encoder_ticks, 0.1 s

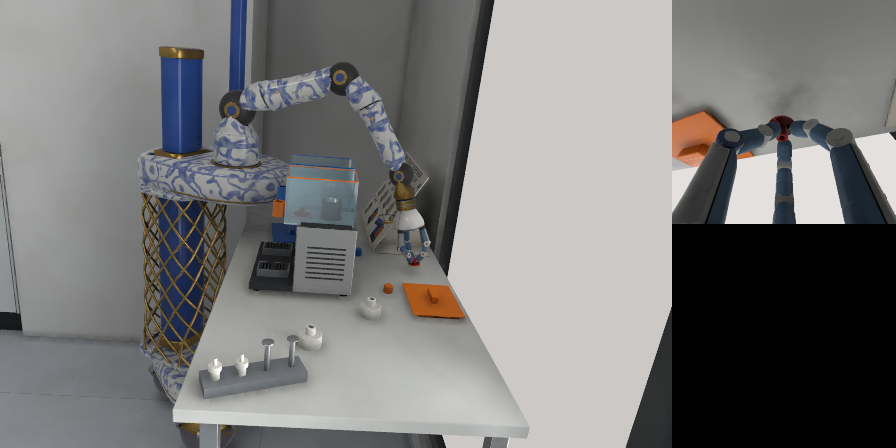R joints -18 63 -8 84 9 17 -60, 642 110 769, 28 -1 -96, 37 92 10, 13, tips 0 -13 146, 14 9 146, -13 8 145. Torso joints 581. Base. Camera 1056 -1322 1349, -41 86 -32, 89 45 9
1845,2769,1956,3005,2148,2243,1364,13,0,-13,146,14,9,146,-13,8,145,581,0,0,2048

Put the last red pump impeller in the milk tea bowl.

1842,2760,1957,3027,2147,2234,1366,0,0,-5,143,6,2,141,-6,4,142,581,0,0,2048
